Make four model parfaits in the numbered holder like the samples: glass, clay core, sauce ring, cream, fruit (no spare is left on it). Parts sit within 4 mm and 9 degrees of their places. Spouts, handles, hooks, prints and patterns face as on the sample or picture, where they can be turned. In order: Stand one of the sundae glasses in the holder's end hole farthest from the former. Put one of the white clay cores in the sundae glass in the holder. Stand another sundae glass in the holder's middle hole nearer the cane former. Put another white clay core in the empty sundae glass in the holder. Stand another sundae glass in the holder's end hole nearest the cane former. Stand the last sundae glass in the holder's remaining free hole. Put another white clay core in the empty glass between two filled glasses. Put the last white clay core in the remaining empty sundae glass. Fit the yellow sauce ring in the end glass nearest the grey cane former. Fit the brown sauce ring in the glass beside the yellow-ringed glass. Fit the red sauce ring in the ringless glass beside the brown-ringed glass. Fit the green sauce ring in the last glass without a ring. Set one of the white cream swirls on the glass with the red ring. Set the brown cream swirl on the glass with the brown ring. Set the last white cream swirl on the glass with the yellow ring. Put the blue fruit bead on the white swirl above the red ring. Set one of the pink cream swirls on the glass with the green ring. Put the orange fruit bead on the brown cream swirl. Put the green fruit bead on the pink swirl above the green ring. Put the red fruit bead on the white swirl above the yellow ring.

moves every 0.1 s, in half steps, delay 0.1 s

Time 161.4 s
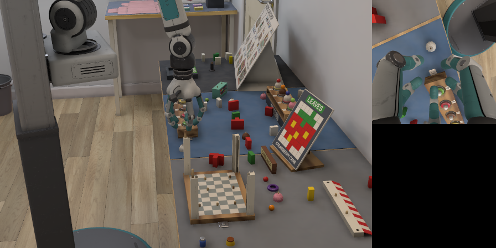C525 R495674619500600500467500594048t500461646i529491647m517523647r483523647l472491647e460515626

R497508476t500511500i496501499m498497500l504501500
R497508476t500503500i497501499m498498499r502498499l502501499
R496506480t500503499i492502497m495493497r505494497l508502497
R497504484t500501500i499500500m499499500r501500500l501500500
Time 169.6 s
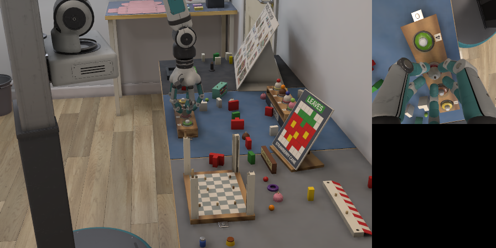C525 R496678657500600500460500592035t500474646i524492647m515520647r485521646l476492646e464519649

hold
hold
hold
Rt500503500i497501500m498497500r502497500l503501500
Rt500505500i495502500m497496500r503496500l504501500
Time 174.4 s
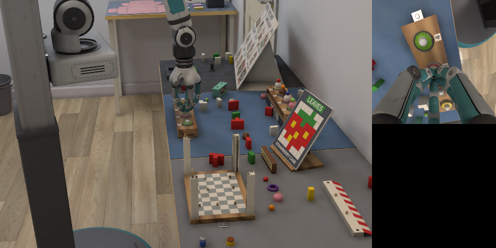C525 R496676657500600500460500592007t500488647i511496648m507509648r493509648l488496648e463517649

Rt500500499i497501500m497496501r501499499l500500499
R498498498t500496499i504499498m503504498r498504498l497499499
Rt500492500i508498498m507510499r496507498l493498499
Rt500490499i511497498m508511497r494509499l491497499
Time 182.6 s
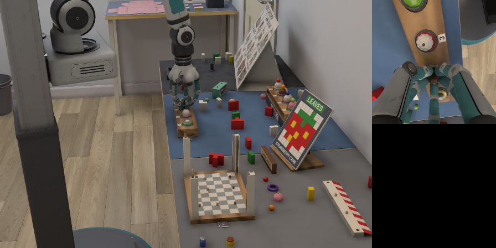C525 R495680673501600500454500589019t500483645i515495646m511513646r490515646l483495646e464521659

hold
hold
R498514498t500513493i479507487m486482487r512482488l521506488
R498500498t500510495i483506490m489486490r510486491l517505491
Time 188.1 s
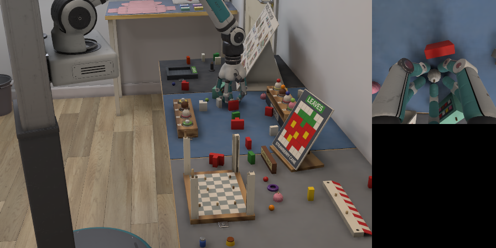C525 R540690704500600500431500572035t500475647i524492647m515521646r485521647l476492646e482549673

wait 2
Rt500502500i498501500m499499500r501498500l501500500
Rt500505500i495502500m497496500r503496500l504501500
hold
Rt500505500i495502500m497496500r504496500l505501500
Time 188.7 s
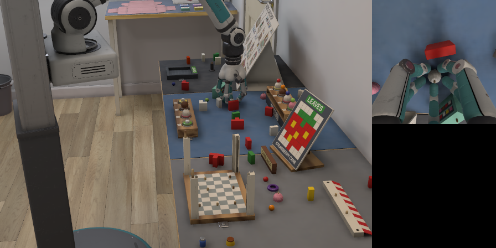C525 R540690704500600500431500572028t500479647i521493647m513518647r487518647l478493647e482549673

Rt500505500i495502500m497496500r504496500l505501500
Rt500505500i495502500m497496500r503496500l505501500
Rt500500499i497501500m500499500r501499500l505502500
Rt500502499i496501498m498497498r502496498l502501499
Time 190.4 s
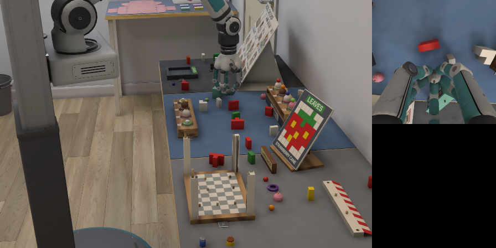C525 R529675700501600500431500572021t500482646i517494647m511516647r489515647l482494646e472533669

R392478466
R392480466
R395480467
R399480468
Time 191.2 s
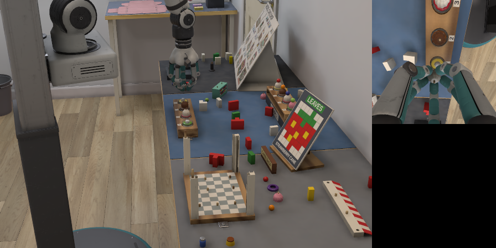C525 R493669689501600500431500572021t500482646i517494647m511516647r489515647l482494646e453516663

hold
hold
R502516498t500506497i491504495m495492495r506492494l508502496
R502536500t500512494i483506490m490485490r511485489l516504491
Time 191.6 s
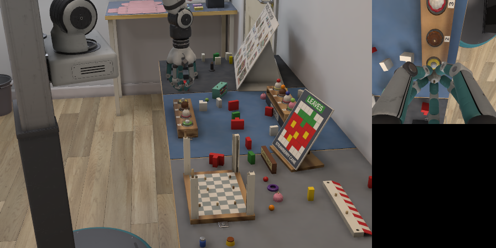C525 R493670689500600500431500572021t500482646i517494647m511515647r489515647l482494646e454517664

R500542500t500518490i475509483m485478484r516478483l524507485
R500536498t500519489i474509482m485478483r516478482l524508484
R499524496r516478483
R499516496
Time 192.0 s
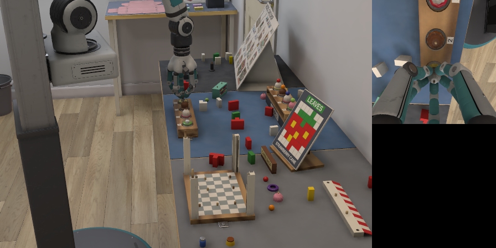C525 R493678690500600500431500572019t500483646i517494646m511514646r490514646l484494646e460522668

R498512498i475510482
R500512498
R500514498
R498520498
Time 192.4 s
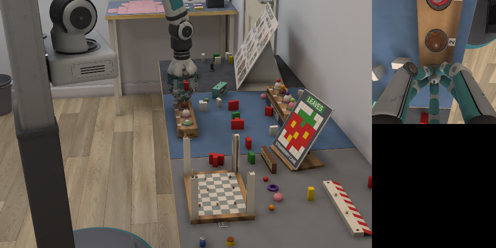C525 R493680689500600500431500572019t500484646i516494646m511515646r490515646l484494645e461523668

R498524498
R498528498500498502500
hold
hold
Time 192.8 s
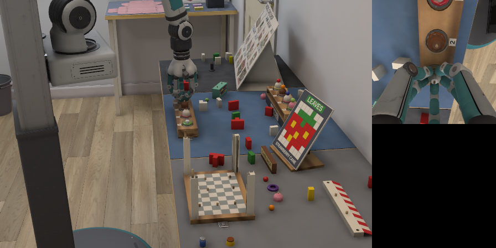C525 R493680689501600500431501572019t500484645i516495646m510515646r490515646l484494645e461523669

hold
hold
hold
hold
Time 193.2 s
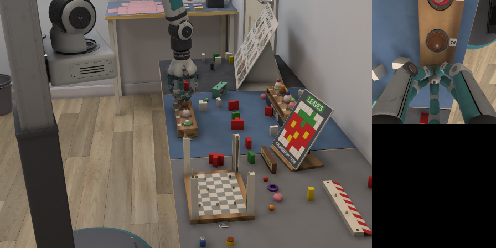C525 R493680690501600500431501572019t500484645i516495646m511515646r491515646l484494645e461523669

R497514497
R495500497t500513493i480507488m488483488r512482488l518507489
R495490497t500511495i484506491m490486491r510485491l515506492
R498482498t500509496i487505493m492489493r508487492l512505494
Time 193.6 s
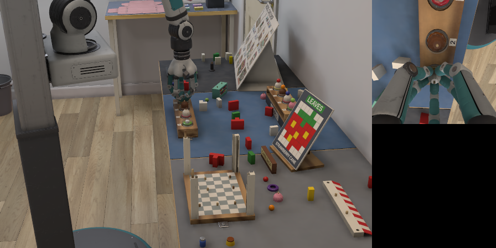C525 R493679689500600500431500572020t500483646i516494646m511515646r490515647l484494646e460522668

R500482498t500508496i488505494m493490494r508489493l510504494
Rt500507496i490504495m495492495r507491494l509503495
Ri491504495m495493496r506492495l508503495
Rt500506497m495493496l507502496
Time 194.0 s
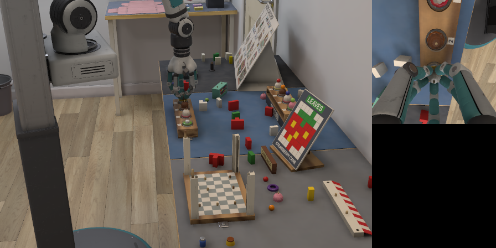C525 R493677690500600500430500572021t500482646i517494647m511515646r490515647l483494646e459521667

Ri492503496m495494497r505493496
R499500496t500505498m496494497l506502497
R499508496
R498516498i493503496
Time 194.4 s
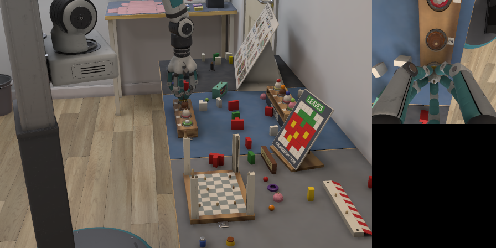C525 R493678689500600500430500572021t500482647i517494647m511516647r489515647l483494646e460521667

Rr505494496
R500502498l506501497
Rm496495497
hold
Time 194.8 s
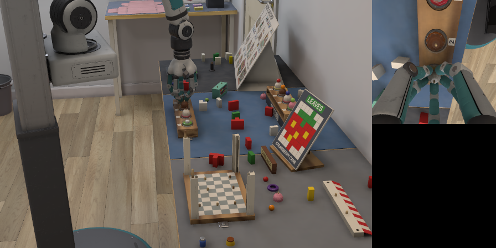C525 R493679689500600500430500572021t500482647i517494647m511516647r490515647l483494646e461522668

R500500498t500504498i495502497m497496498r504495497l504501498
R500498498t500501499i498501499m499499499r501498499l501500499
Rt500499500i501500500m501500500r500501500l499500500
Rm501501500r500501500
Rt500499500i501500500r499501500l499500500
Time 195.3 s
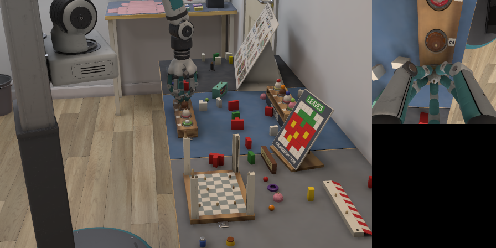C525 R493679689500600500431500572023t500481647i519493647m512516647r489516647l482493646e461522668

Rt500499500i501500500m500501500r499501500
Rt500497500i503499500m502502500r498503500l497499500
Rt500494500i505498500m503504500r496506500l494498500
Ri504499500r496505500
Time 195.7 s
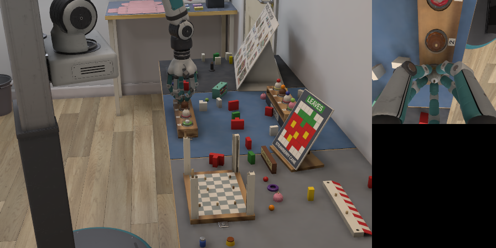C525 R493679689500600500431500572029t500478647i521493647m513518647r487518647l479492646e461522668

Rr498503500l497500501
R500492498t500503500i498501500m498498500r501497500l502501501
R500470498t500504499i496502498m497496498r502496498l503502499
R498454509500502500500t500501500i499501500m500499500r500499500l501501500
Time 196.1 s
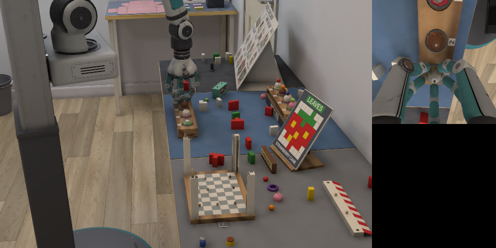C525 R493678689500600500431500572033t500476647i523492647m514520647r486520647l477492647e459520667

R491452537500508500500t500501500i499501500m499499500r501498500l502501500
R486464568500512500500t500503499i496501499m498497499r502497499l504501499
R484488589500516500500t500501500i500499500m500501500r500501500l501500500
R484508598500520500500i500499500m500500501r500500501
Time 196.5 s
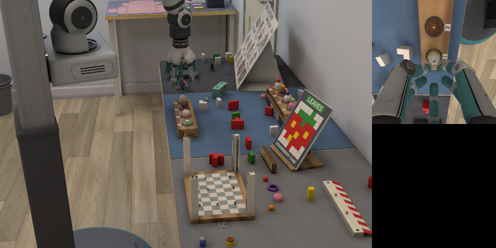C525 R491670703500600500437500577026t500479646i519494646m512517646r488517646l480494646e453518670

R483514600500522500500i501500501m501501501r500501501
R483512600502522500500
R482512598502524500500
R482514598502524502500
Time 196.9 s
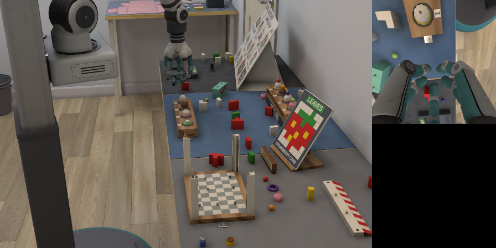C525 R487673725501600499451501587028t500478647i521493647m513518647r487518647l479493646e451525683

R483514600502522502500
R483512600502522500500
R484512598502520500500
R484510587502518500500
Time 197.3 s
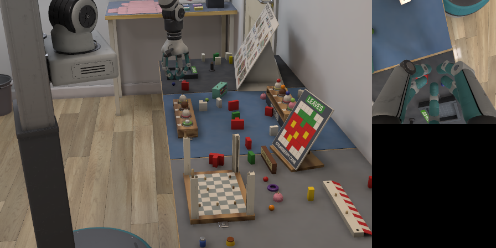C525 R484676744500600499464501593028t500478647i520494647m513518647r487518647l479493646e450533694

R488508568502514500500
R492504547502508500500
R494500522
hold
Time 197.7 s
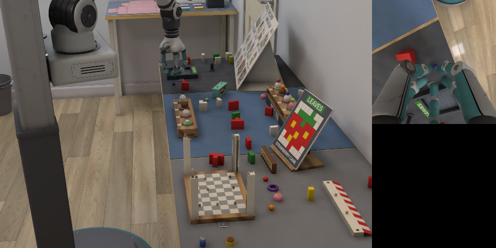C525 R482678758500600500472500596028t500478647i520494647m513518647r487518647l479493646e448538699

R499498496
hold
hold
hold
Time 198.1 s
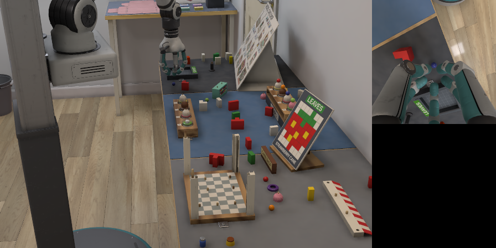C525 R482678758500600500472500596028t500478647i520494647m513518647r487518647l479493646e448538699

hold
R499496496
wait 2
R500520500
R502540500
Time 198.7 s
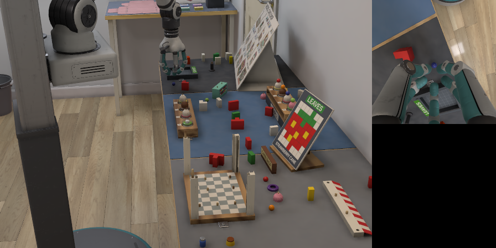C525 R482679758500600500472500596028t500478647i520494647m513518647r487518647l479493646e449539700

R502550498
R500548498500502500500
R497536497
R498520498
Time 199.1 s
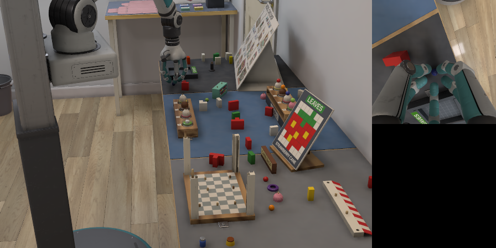C525 R482689758500600500473500596028t500478647i520494647m513518647r487518647l479493646e451546703

R500506498
hold
hold
Rt500502500i498500500m499499500r501498500l501500500
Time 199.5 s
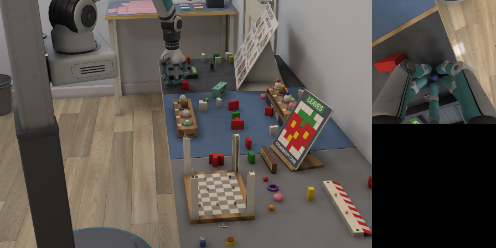C525 R482690758500600500473500596028t500478647i520494647m513518647r487518647l479493646e451547704

Rt500505500i495501500m497496500r503496500l504501500
hold
Rt500505500i495502500m497496500r503496500l504502500
Rt500505500i495502500m497496500r503496500l505502500
Rt500505500i495502500m497496500r503496500
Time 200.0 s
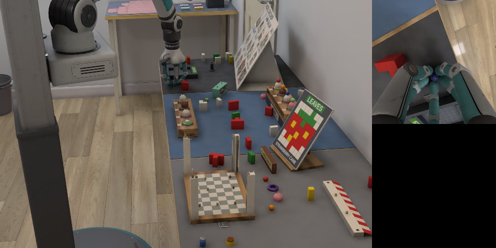C525 R482690758500600500473500596016t500485647i515495647m510513647r491513647l484495647e451547704

Rt500505500i495502500m497496500r503495500l505501500
Rt500502500i499500500m497496500r500499500l505502500
Ri498501499m499498499r501498499l502500499
Rt500505497i494502496m496495496r504494496l505502497
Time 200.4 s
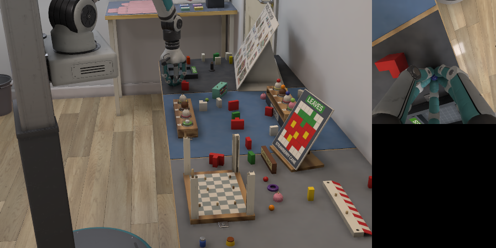C525 R482690758500600500473500596013t500487648i513496648m508511648r491512648l487496648e451547704

Ri493502496
Rr504495497
Rt500504498
hold
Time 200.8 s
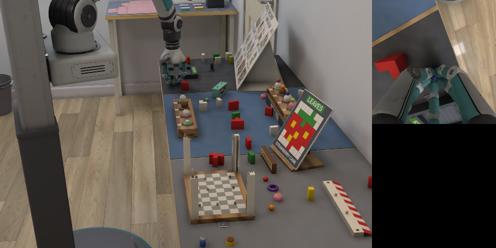C525 R482690758500600500473500596011t500487647i512496647m508511647r492512647l487496647e451547704

hold
R497480497
R498456492
R503438469
R506436441
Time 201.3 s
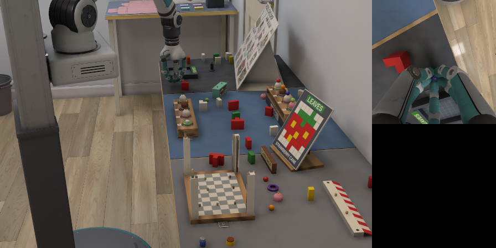C525 R483681754500600500473500596011t500487647i512496647m508511647r492512647l487496647e450540700

R511450418
R512470403
R512484395
R512486395i495502498l505501497
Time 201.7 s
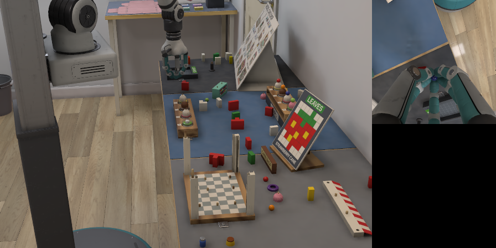C525 R486675733500600500473500596011t500487647i512496647m508511647r492512647l487496647e451529689

R512484395
R512484395
R512486393
R512486395
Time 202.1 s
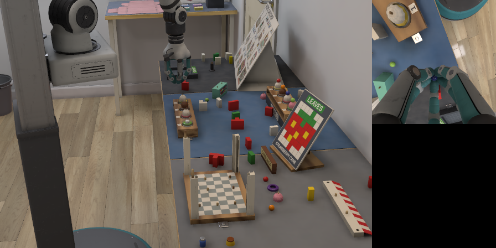C525 R488673714500600500473500596011t500487647i512496647m508511647r492512647l487496646e452522677

R512486395
R512486395
R512486395
R512484395
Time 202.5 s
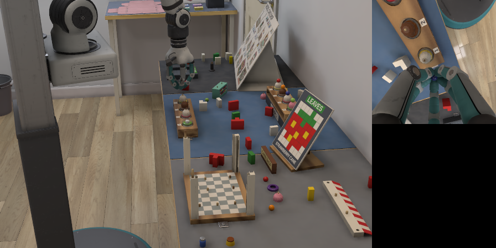C525 R491670691500600501473499596011t500487647i512496647m508511647r492512647l487496646e453516665

R512484395
R512486395
R513488397
R512486403
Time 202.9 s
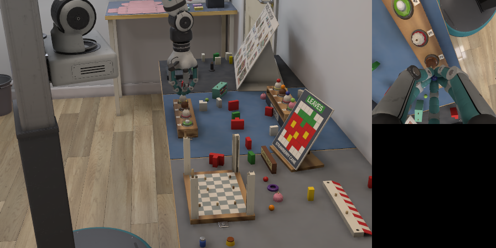C525 R494667669500600501473499596011t500487647i512496647m508511647r492512647l487496646e453512653

R510488422
R506492443i494502497m497496498
R504496471
hold
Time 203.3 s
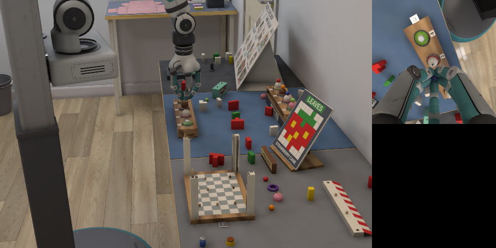C525 R496665657500600500473500596012t500487647i512496647m508511647r492512647l487496646e453511646

R500498498
hold
R498502498t500506497i492503496m496493496r505493496l506502497
R500516498t500512493i484505489m491486490r510486490l514504491
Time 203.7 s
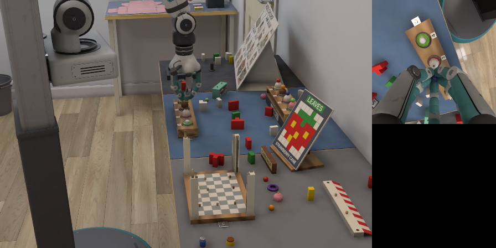C525 R496666657500600500473500596011t500487647i512496647m508511647r492512647l487496646e453511646

R500532498t500518489i476508482m486479483r515479483l523507484
R500538498t500519487i474509480m484478481r516477480l525507482
R500536498
R499526496
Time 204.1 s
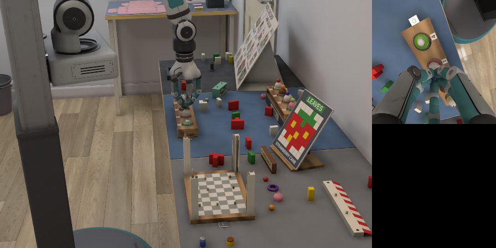C525 R496673657500600500473500596009t500489646i511496646m508510646r493511646l488496646e460516648

R497516497
R498510498r515477481
R498510498
R500508498
